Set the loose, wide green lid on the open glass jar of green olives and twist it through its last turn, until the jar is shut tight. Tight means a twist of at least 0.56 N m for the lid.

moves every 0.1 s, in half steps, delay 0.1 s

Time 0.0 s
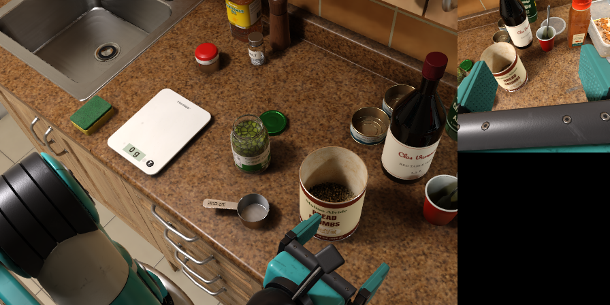C555 R524656315567529568571501430094e446599303

hold
R505502511487498490500
R511504530466494473500
R519508553444490457500
R524510570425486444500
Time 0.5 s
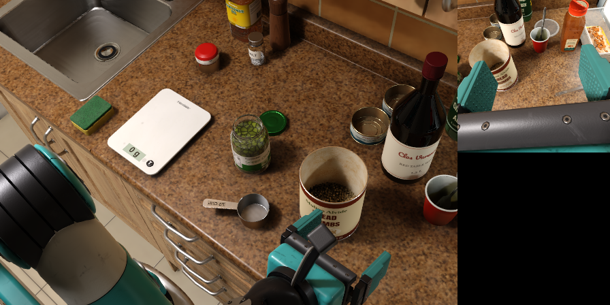C555 R526657321570531564571474435094e443598307

R525512581412482440500
R524512584405480439500
R522512584404478442500
R518512581405478448500
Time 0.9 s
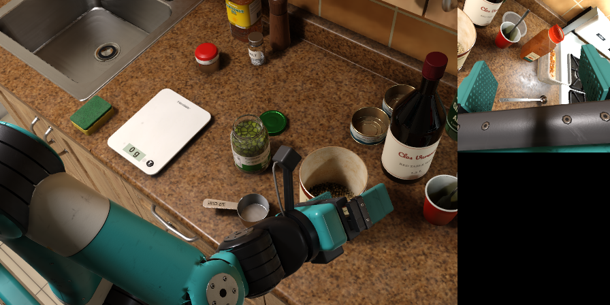C555 R531660338577536553553417480094e434598313

R517512584402476451500
R515512583404476455500
R514514586401474458500
R512516591398472462500
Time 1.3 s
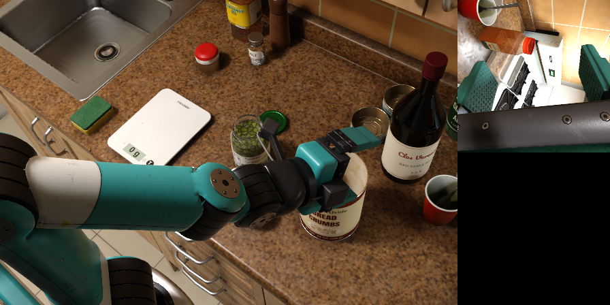C555 R534663355582541540519415548094e434598310

R510518592397470465500
R506520593395468470500
R502520593395466474500
R498524595392464478500
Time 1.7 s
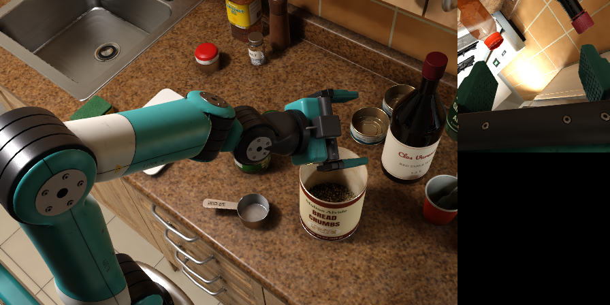C555 R535668377585547525483479596094e446599320

R494526595393462481500
R488528597393462486500
R483530595393460490500
R477534596393458495500
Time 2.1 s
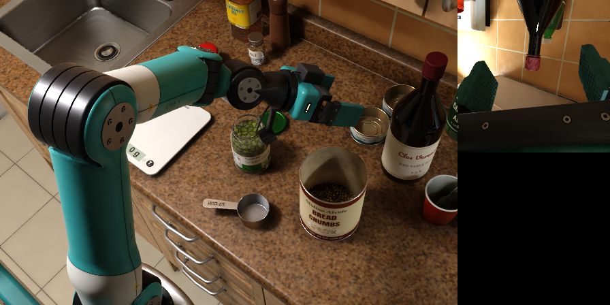C555 R532673394585551513461544581094e452604341

R473536593396456498500
R467538593396454502500
R461542589396452507500
R454548588396452513500
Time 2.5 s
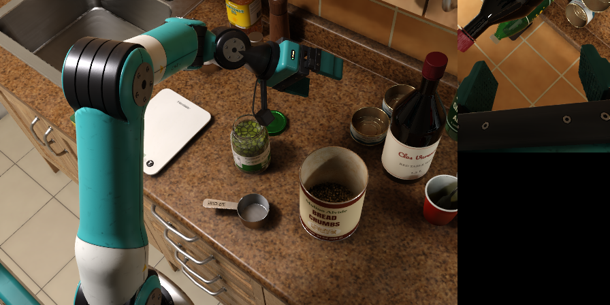C555 R524682415583556498444583504094e452614361

R449554584400450516500
R441560579401448519500
R434570573402446521500
R432580565406446524500
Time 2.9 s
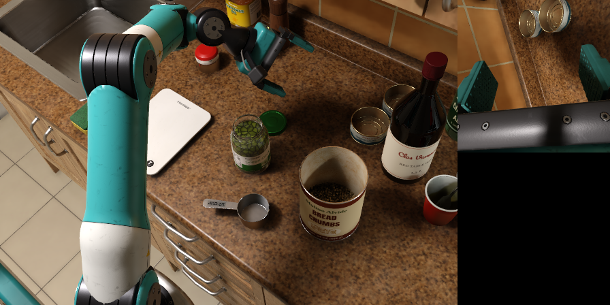C555 R511695430578561486447552433094e448631379

R438596552409446527500
R449606533419450529500
R467604519439460525500
R487586506469478514500
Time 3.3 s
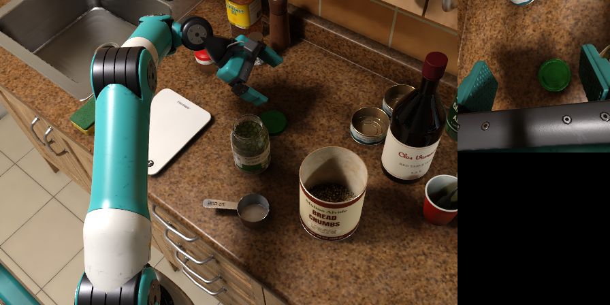C555 R502714436573564478467505406094e443650392

R500560500
R504528498
R500506500500500500500
hold
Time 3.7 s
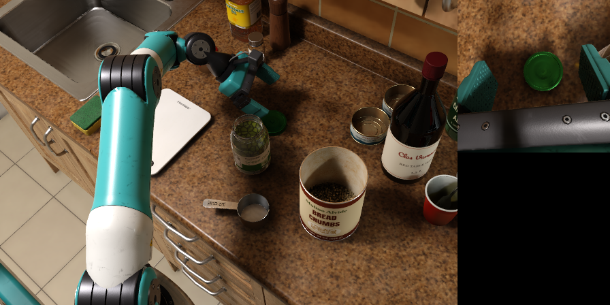C555 R502721436573564477470500405094e444654393

hold
R507518497500506500490
R514540492500512500500
R517560490500514500500
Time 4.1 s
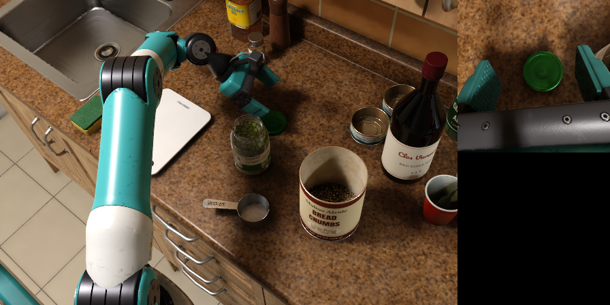C555 R503725436572564474466500406084e445658395

R513560490502510499500
R508560492
R506552493
R503538497
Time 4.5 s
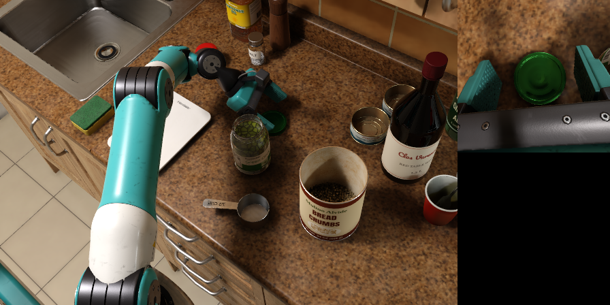C555 R505737434571564471462500407084e447666397

R501524497
R500512500
hold
hold
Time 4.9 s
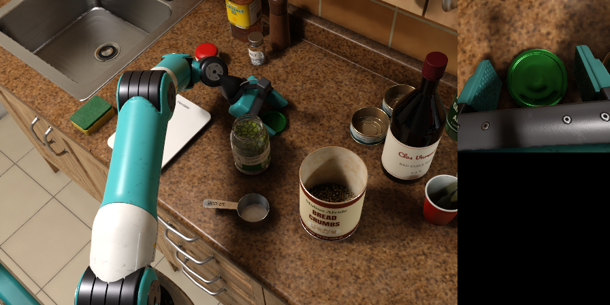C555 R505741434571564471462500407084e447668397

R500498500500500500460
R500498500500500500460
R500500500500500500460
R500500500500500500490
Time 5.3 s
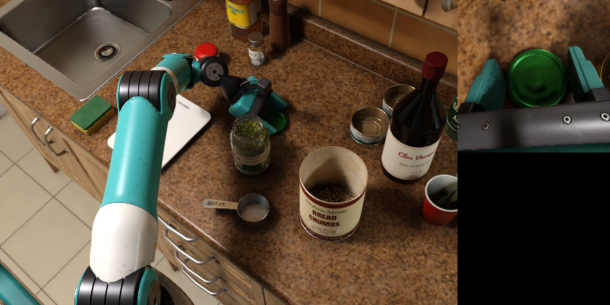C555 R505741434571564471462500407070e447668397

R500500500500500500490
R500500500500500500490
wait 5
R499472503
R496444506
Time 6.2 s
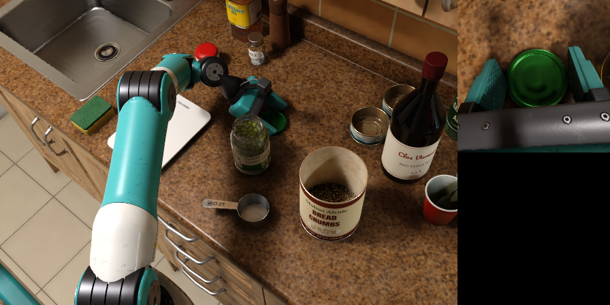C555 R505737434571564472462500407070e447667397

R492412508
R490400507
R486386502500494500500
R478390494498484501500
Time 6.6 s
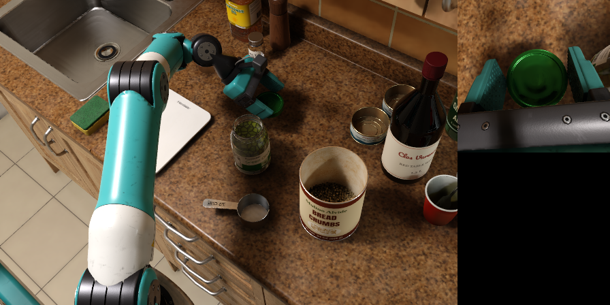C555 R503716435572565474465500406070e445655394

R470398481499472498500
R458408468499460498500
R445432450500454500500
R435452432501454502500
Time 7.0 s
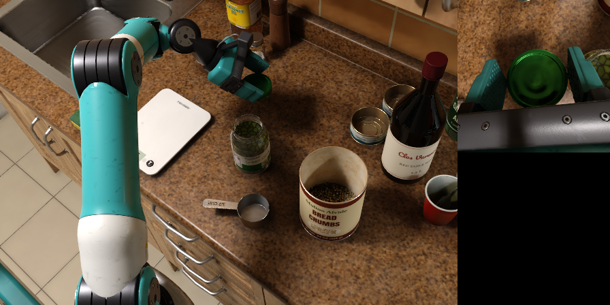C555 R493699427577564496494501400070e439628378

R432480421499462503500
R433498418498470501500
R442508427498480501500
R456510441
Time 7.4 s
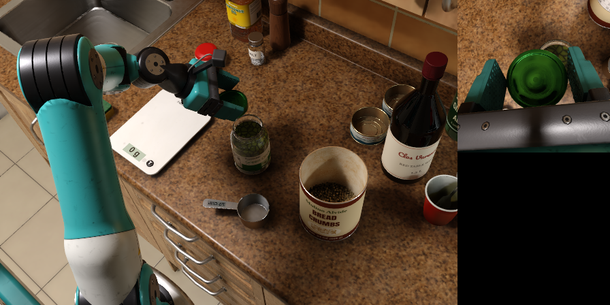C555 R482698413576564510513501401070e433613361

R477508468498498501500
R492504486
hold
hold
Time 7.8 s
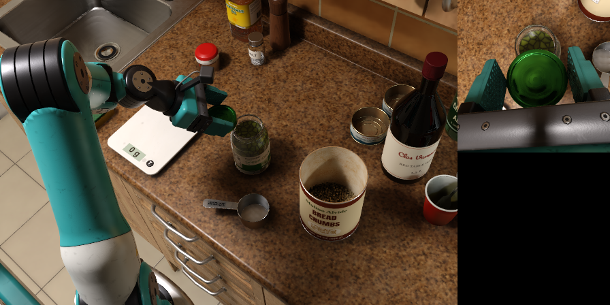C555 R479699408576564511514500401070e432611358

R521500504
R544504505
R558514507
R553522507
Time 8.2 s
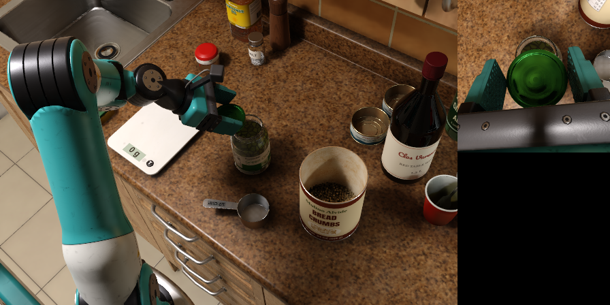C555 R488701410576564510514500401070e436612360

R540532506
R523536503
R507530501
R502520499
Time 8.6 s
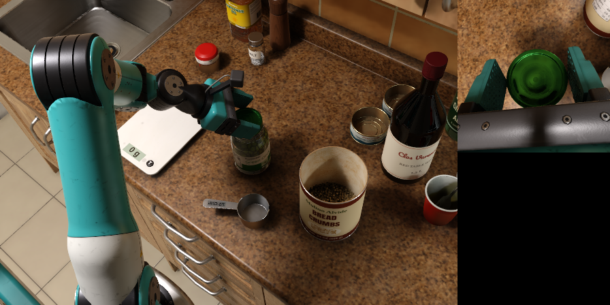C555 R492707411576564510514500401070e439616365

R500518500
R499518498
R499512498
hold
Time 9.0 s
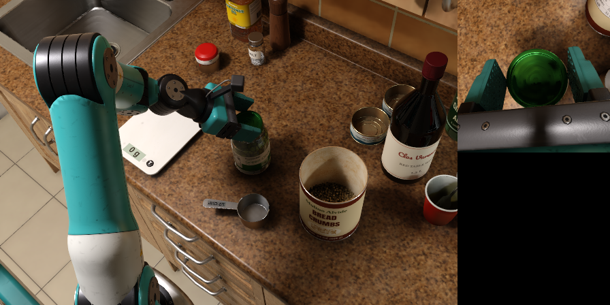C555 R492708411576564511514501401070e439617366

R500512500
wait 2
R500506500
R502500499
R503498501
hold
R503502501
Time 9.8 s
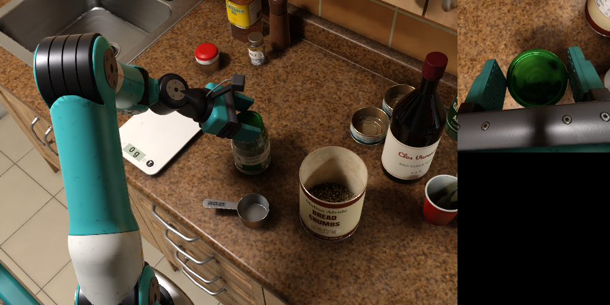C555 R492708411576564511514500401070e439617366

R502506499
R500510500
R500510500
R500508500
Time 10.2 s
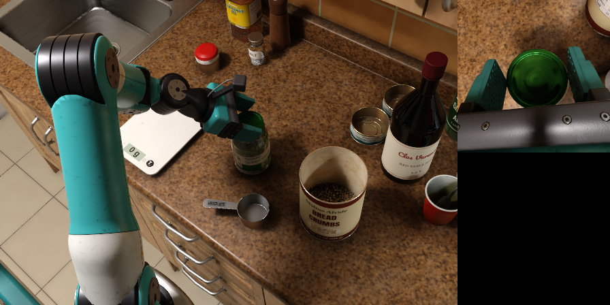C555 R492709411576564510513500401070e439617367

hold
hold
R500500500500500500500
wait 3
R500500500500500500515
hold
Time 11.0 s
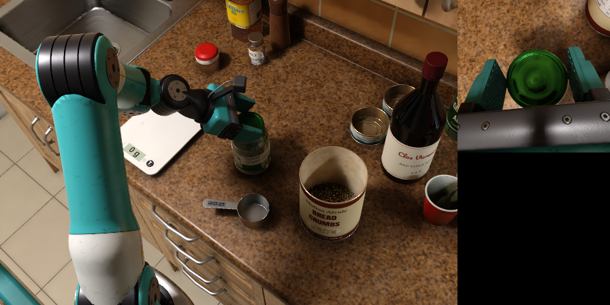C555 R492709411576564511514500401078e439617367

hold
hold
R498498501499494507500
R497490503495480524500
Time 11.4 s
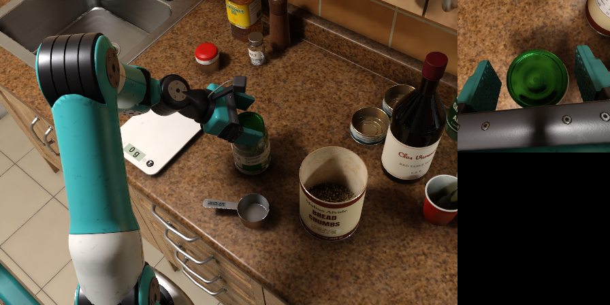C555 R492709411575565511515500401085e440617366

R495484504492468541500
R495482502488462547500
R492486501484460548500
R492496501482460547500
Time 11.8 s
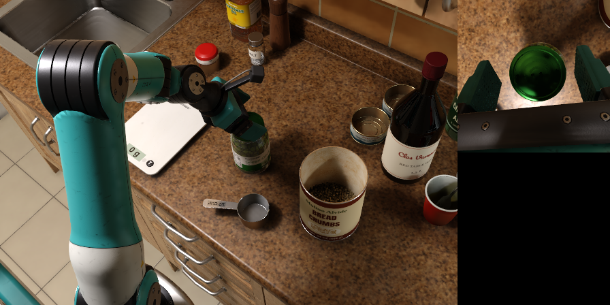C555 R491706411548586520539499408085e447608352

R494504501478460545468
R493508499476460544500
R492510497473462543500
R494510496469462540500
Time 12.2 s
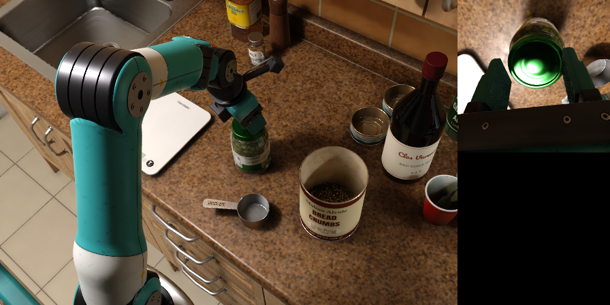C555 R489708411512599510565500424053e456609351

R498512495472466532500
R498516496484480518500
R499522498
R497522499
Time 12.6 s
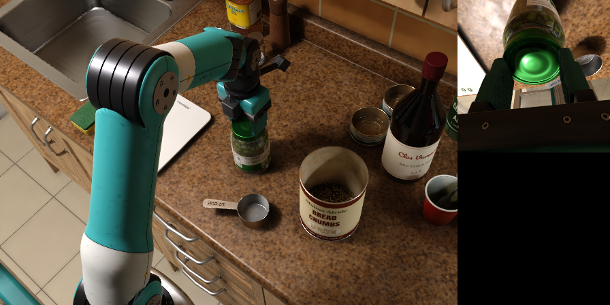C555 R489710410500600500574500433053e461613355

R499520498500508500500
R499528498500528500500
R499534498498556501500
R499538498499588503500
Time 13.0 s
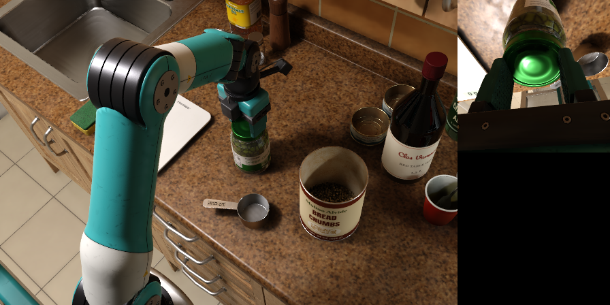C555 R489711410501600500561500421053e461613356

R498540496499610503500
R498540496500618500500
R498540496500622500500
R497540499499620503500
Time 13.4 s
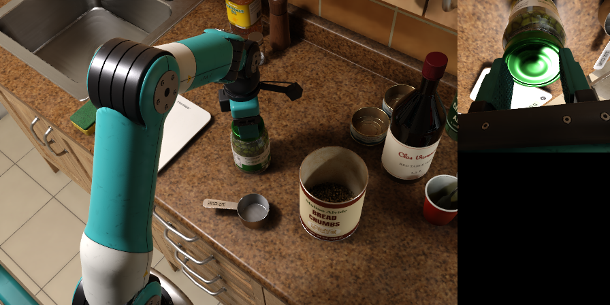C555 R489711410501600500476500403053e461613356

R497540499501620502500
R497540499500620500500
R497540499500620500500
R497540499501622502500
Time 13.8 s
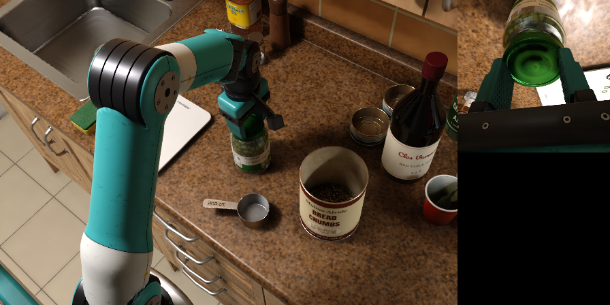C555 R489711410500600500411500454053e461613356

R497540499501622502500
R497542499500620500500
R497540499500620500500
R497540499500622500500
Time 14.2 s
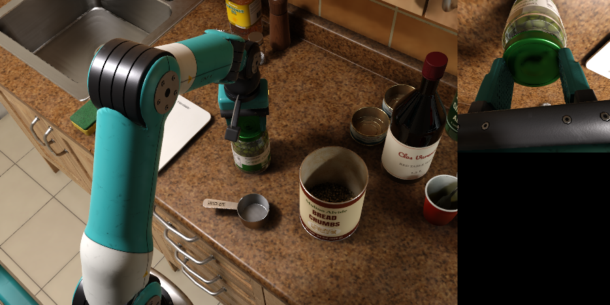C555 R489711410500600500406500534053e461613356

R498540501500622500500
R498540501500622500500
R498540501500622500500
R498542501500620500500
